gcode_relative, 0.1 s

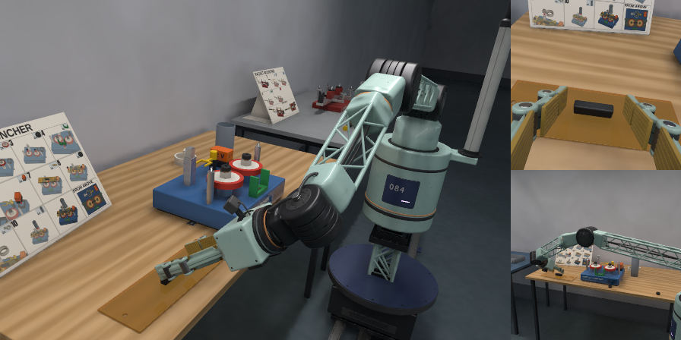R 1093 -364 53, -2 -81 -58, -100 2 0, 92. Base. Camera 1726 74 570, -85 -38 -36, -44 89 9

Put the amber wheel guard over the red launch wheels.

G91 G1 X0.3 Y-2.7 Z-6.4
